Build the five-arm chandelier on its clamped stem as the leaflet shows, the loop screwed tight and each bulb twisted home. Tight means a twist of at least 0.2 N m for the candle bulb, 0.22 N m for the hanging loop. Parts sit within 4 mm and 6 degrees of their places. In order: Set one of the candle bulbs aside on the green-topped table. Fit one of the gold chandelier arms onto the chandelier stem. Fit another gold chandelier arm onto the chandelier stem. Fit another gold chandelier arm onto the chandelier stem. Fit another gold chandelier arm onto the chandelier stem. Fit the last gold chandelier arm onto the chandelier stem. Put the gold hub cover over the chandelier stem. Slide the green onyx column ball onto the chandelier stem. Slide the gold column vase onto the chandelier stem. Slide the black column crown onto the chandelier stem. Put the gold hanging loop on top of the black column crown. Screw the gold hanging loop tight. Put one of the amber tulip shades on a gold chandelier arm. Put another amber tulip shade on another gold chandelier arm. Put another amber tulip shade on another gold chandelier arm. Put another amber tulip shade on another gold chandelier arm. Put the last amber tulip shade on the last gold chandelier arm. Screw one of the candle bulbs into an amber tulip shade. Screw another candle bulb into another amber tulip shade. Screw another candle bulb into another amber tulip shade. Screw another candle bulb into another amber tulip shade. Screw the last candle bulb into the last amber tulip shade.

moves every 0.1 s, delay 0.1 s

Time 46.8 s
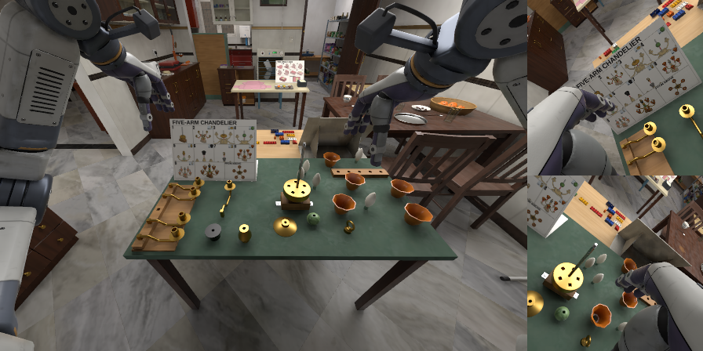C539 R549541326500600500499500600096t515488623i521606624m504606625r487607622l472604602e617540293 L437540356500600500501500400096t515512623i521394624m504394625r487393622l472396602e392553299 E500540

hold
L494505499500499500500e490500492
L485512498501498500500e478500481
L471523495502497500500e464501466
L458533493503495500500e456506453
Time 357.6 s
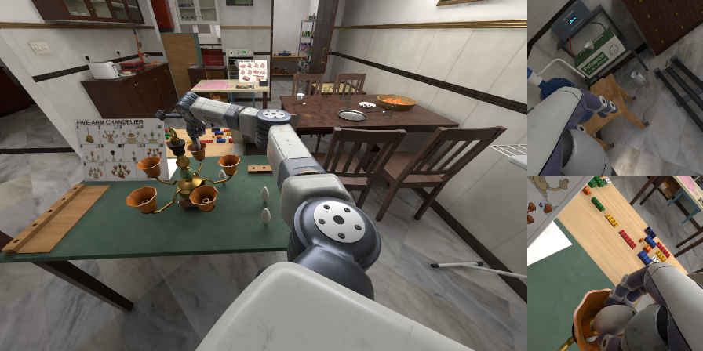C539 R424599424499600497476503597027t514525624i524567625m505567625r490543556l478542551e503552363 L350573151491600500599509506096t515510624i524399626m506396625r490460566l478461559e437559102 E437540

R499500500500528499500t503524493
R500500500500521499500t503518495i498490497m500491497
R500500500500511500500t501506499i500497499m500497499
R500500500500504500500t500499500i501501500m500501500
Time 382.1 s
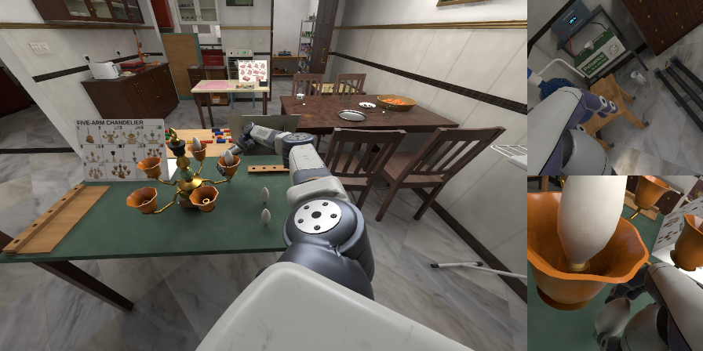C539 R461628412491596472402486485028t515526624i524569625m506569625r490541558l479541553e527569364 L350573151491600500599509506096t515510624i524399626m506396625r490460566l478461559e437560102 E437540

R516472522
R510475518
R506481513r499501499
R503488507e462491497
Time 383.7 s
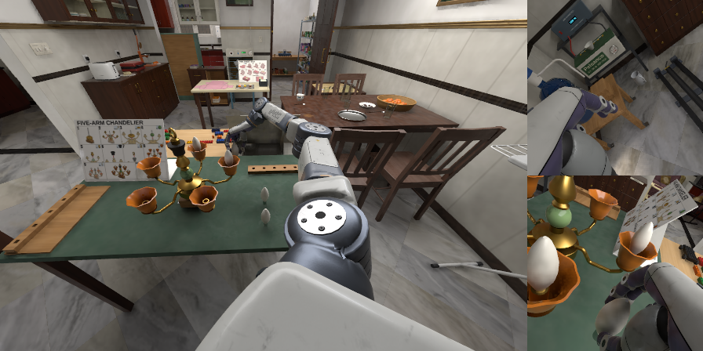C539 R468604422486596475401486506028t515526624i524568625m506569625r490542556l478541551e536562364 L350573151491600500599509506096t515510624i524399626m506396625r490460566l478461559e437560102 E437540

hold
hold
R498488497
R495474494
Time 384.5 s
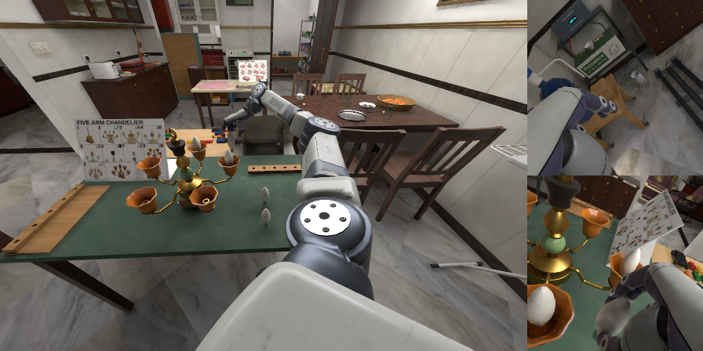C539 R465584417484596476401486509028t515526624i524568625m506569625r490542556l478541551e540556364 L350573151491600500599509506096t515510624i524399626m506396625r490460566l478461559e437560102 E437540

R488440486500502500500
R487440486e487483502 Le500500499
R486444484500502500500
R484447481
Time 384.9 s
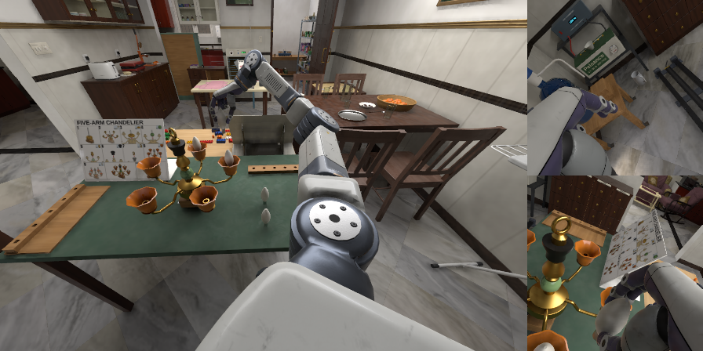C539 R460562412484596476402486511028t515526624i524568625m506569625r490542556l478541551e536552364 L350573151491600500599509506096t515510624i524399626m506396625r490460566l478461559e437560102 E437540

R480456477500502500500
R475464473
R471475468500502500500
R467482463
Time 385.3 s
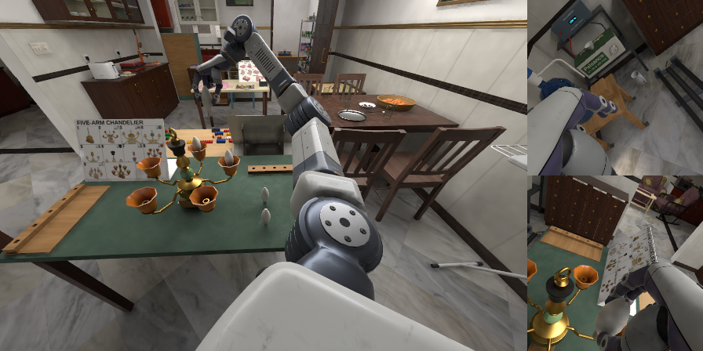C539 R452542403483596477402486514028t515526624i524568625m506569625r490542556l478541551e530546365 L350573151491600500599509506096t515510624i524399626m506396625r490460566l478461559e437560102 E437540

R463490458499502500500
R460496454e491499500
R459501453500502500500
R460503455500502500500
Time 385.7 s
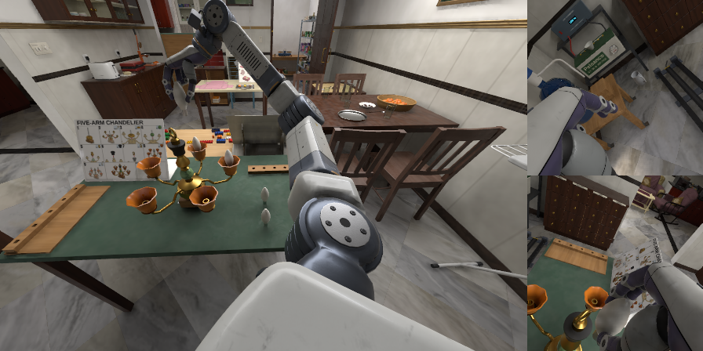C539 R435537383483596477402487517028t515526624i524568625m506569625r490542556l478541551e524545365 L350573151492600500599508506096t515510624i524399626m506396625r490460566l478461559e437560102 E437540

R462509458500502500500
R466517462
R470526466500502500500
R474534471e497509500
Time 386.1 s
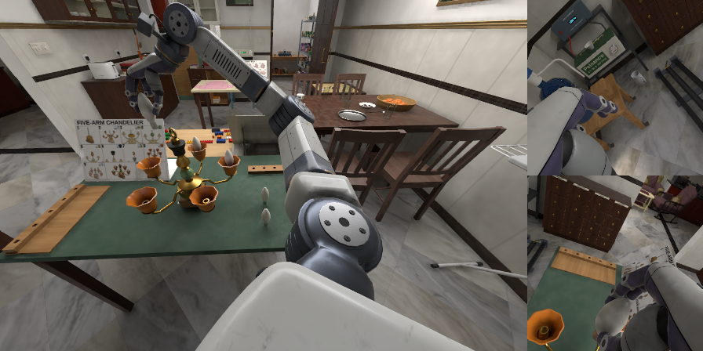C539 R419542365483596478403487520028t515526624i524568625m506569625r490542556l478541551e518547365 L350573151492600500599508506096t515510624i524399626m506396625r490460566l478461559e437560102 E437540

R479543476499502501500
R483550480
R485555483500502500500
R485559484500502500500
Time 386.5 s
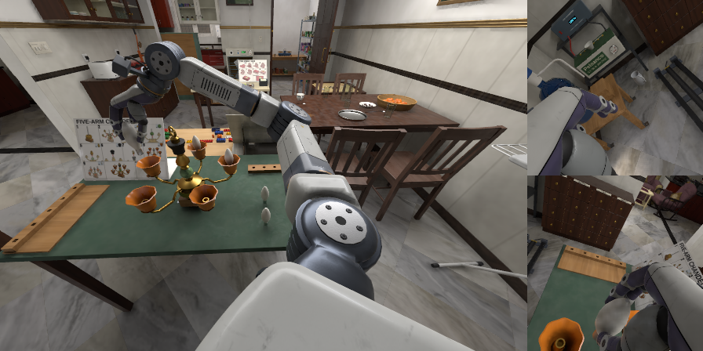C539 R410560355482596478403487522028t515526624i524568625m506569625r490542556l478541551e518552365 L350572151492600500599508506096t515510624i524399626m506396625r490460566l478461559e437559102 E437540

R485559484500502500500
R486558484500502500500e497516499
R489546487e497511499
R493533491
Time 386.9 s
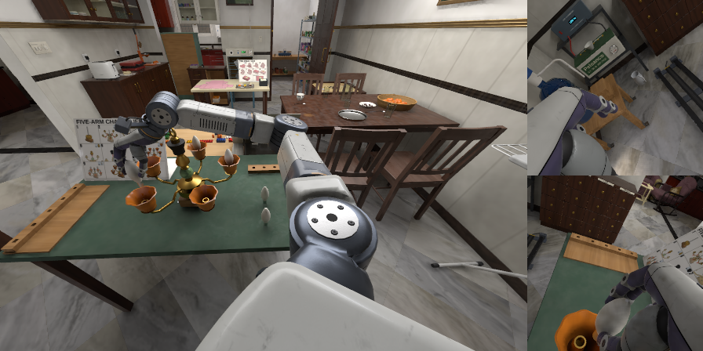C539 R404586349482596479404487525028t515526624i524568625m506569625r490542556l478541551e517560365 L350573151492600500599508506096t515510624i524399626m506396625r490460566l478461559e437560102 E437540

R497517496
R499505499
R500500500
hold
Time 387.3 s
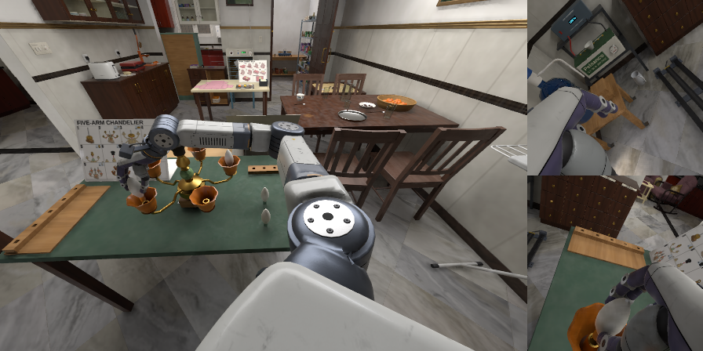C539 R403592347481596479404487525028t515526624i524568625m506569625r490542556l478541551e517562365 L350573151492600500599508506096t515510624i524399626m506396625r490460566l478461559e437560102 E437540

R500500500
R500502500
R500504500501500499500
R500506499
R500508499501500499500
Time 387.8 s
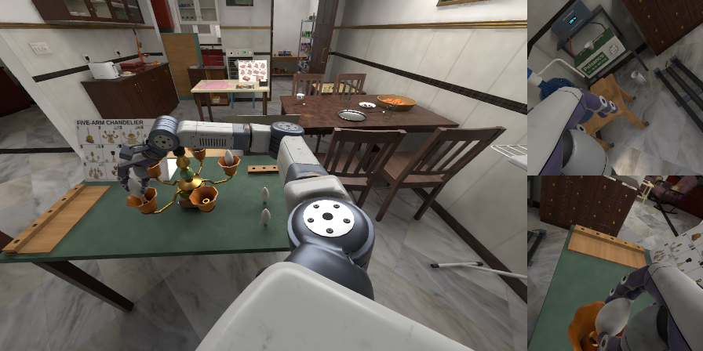C539 R403593347482596479404487525028t515526624i524568625m506569625r490542556l478541551e516562365 L350573151492600500599508506096t515510624i524399626m506396625r490460566l478461559e437560102 E437540

R501509500
R501507500
R500504500
R500503500
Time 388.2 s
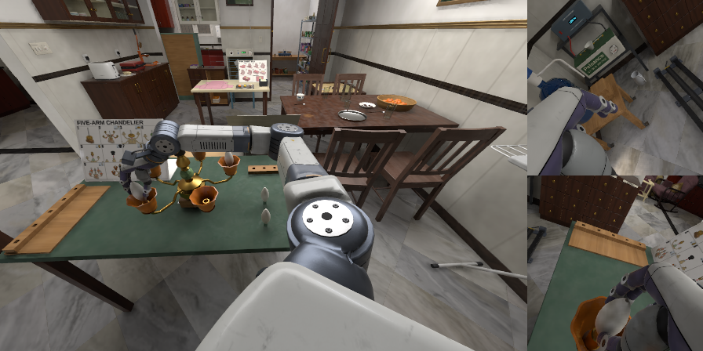C539 R403597347482596480404488525028t515526624i524568625m506569625r490542556l478541551e516563365 L350573151492600500599508506096t515510624i524399626m506396625r490460566l478461559e437560102 E437540

hold
hold
hold
hold
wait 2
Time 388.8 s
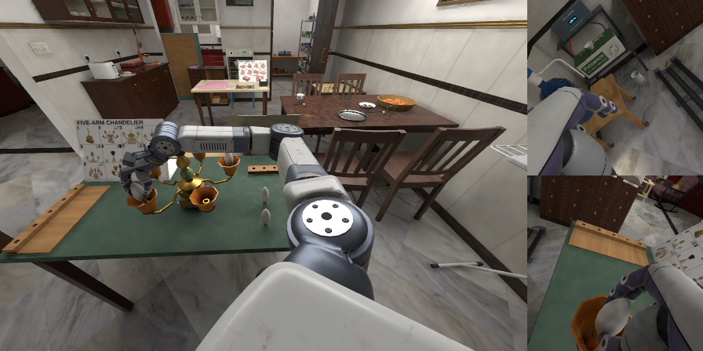C539 R403597347483596480404488525028t515526624i524568625m506569625r490542556l478541551e517563365 L350573151492600500599508506096t515510624i524399626m506396625r490460566l478461559e437560102 E437540

R500501500t502522493i499489497m499489496l500500501
R500502500t504534487i498483495m499484494
R500504500t504534486m499484493r500501500
R500506500t504534486i497482495m500483493l501500500
R500506500
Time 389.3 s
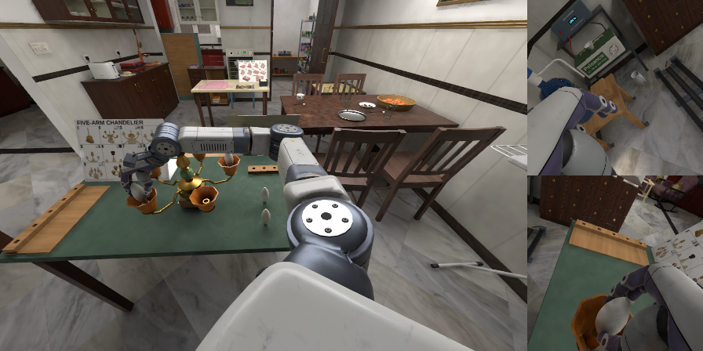C539 R403599347483596480404488525026t516527624i524568625m505568624r490543556l478542551e517564365 L350573151492600500599508506096t515510624i524399626m506396625r490460566l478461559e437560102 E437540

R500504500500501500500
R500502500501507500500
R500502499501515499500
R501503499500524499500
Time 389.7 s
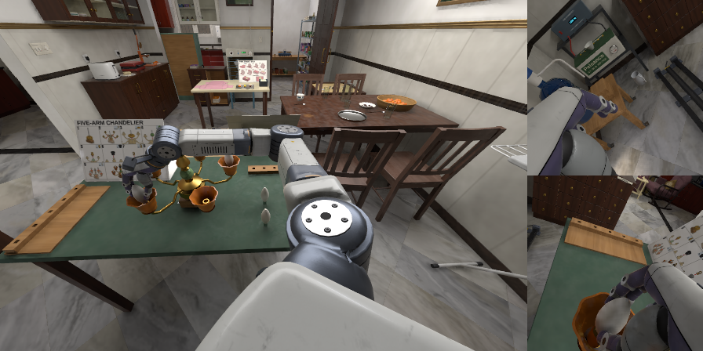C539 R403599347481596482406487531026t516527624i524568625m506568624r490543556l478542551e517564365 L350573151491600500599509506096t515510624i524399626m506396625r490460566l478461559e437560102 E437540

R500503498500531500500
R500502498500534500500t503533487m500484494r500500499
R500502499501535500500e473503496
R499502499501536500500
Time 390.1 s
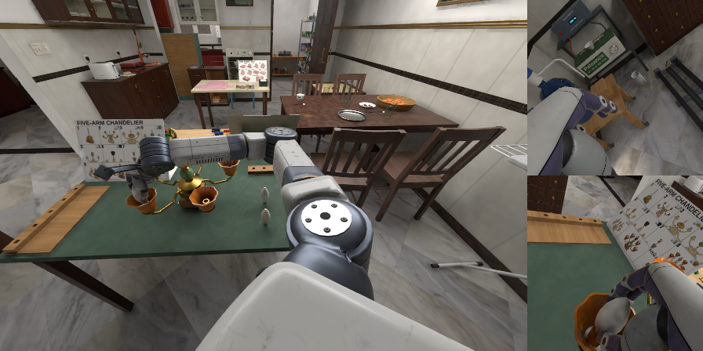C539 R403599347475596492428487568026t516527624i524568625m506568625r490543556l478542551e512565364 L350573151491600500599509506096t515510624i524399626m506396625r490460566l478461559e437560102 E437540

R499502499501535500500t502532488i498483495
R499502499500529500500
R499501499500520499500t502524492i498487497m499488496
R500501500500511499500t501508498i499496499m500496499
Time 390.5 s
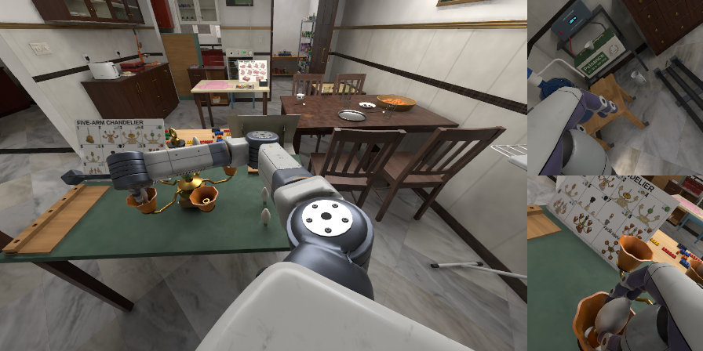C539 R403599346473596504464486592026t515527624i524568625m507568625r490543556l478542551e499567361 L350573151492600500599508506096t515510624i524399626m506396625r490460566l478461559e437560102 E437540

Rt501499500i499501500m500501500
Rt501497500i500503500m500503500
R500502500500501500500t501496500i500505500m500505500
Rt500491500i500508500m500509500r500500503l500499502
